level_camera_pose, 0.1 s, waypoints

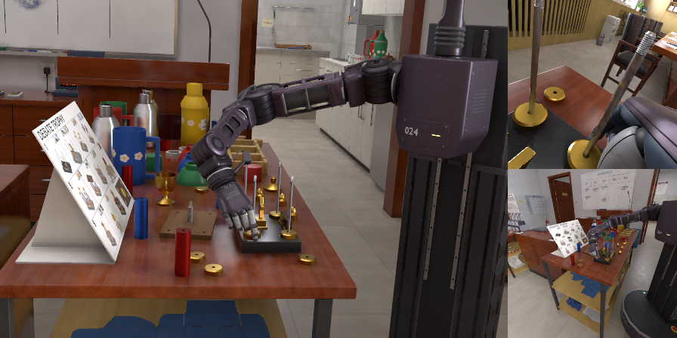R 17 445 1258, 35 93 11, 31 0 -95, 21, tips 13 15 104, 12 60 106, 5 37 54, -8 36 48, -18 35 44. Base. Camera 1245, 1 23 97, 100 -5 0
R504611564535593511531500405021t500500500i500500500m500500500r500500500l500500500 B500500500

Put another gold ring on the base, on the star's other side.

R504611565535593511530500405026t500496500i500504500l500499501 B500499501
